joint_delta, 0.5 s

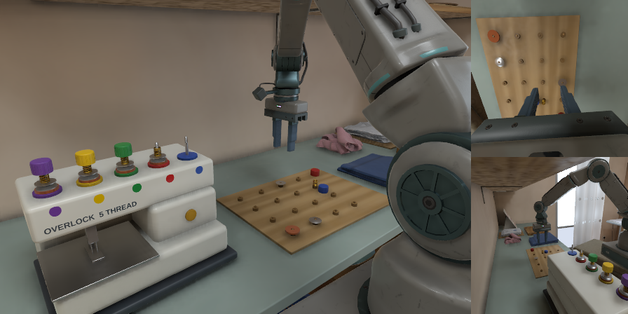R joints 7 40 -25 91 20 54 46, 570 -227 159, 0 1 -100, 100 9 0, 40. Torso joints 538. Base. Camera -44 329 418, 79 -51 -34, -55 -83 -2

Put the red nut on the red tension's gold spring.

R627654524304524538434500 B500500500
